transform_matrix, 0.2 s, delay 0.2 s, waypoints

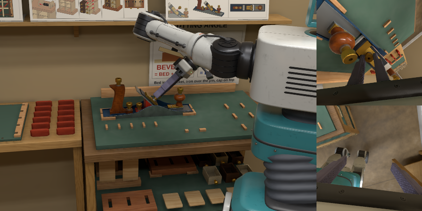R 269 -200 302, 0 0 -100, 0 -100 0, 128. L 342 504 94, -32 63 -71, -92 -1 40, 23. Base. Camera -977 162 682, 88 23 -42, 27 -96 4
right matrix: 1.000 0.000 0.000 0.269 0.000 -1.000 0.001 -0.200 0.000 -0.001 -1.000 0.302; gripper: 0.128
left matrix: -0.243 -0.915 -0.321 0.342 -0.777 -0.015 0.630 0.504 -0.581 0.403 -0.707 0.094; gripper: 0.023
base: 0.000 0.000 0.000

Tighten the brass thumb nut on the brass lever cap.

right matrix: 1.000 0.000 0.000 0.270 0.000 -1.000 0.000 -0.200 0.000 0.000 -1.000 0.302
left matrix: -0.117 -0.941 -0.316 0.343 -0.766 -0.117 0.633 0.505 -0.632 0.316 -0.707 0.094; gripper: 0.024
